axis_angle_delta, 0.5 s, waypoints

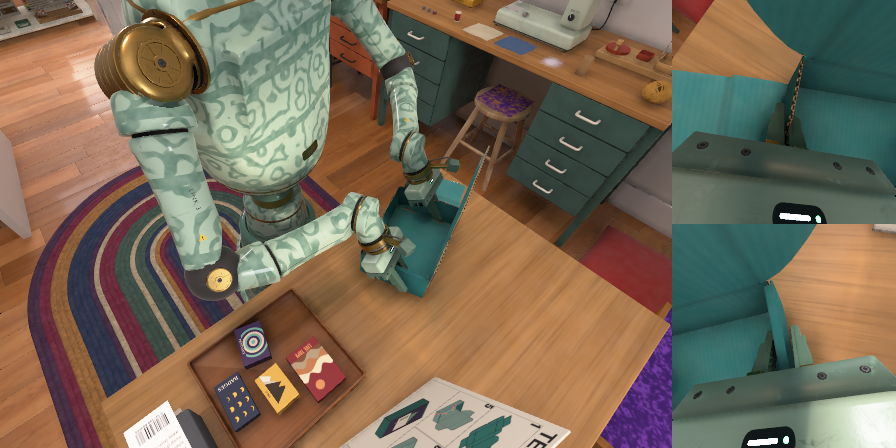R 454 -102 30, 58 3 -82, 4 -100 -1, 20. L 448 130 19, 55 -1 -83, -2 -100 0, 2. Base. Camera 524 -515 746, -31 52 -79, 86 51 0

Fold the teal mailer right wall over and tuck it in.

right position: -0.1 -0.1 -0.9; rotation: 0.05 -1.00 0.00 1.0; gripper: 1.6
left position: -0.1 -0.2 0.5; rotation: 0.09 -0.77 0.63 0.8; gripper: 1.7
base: 0.0 0.0 0.0
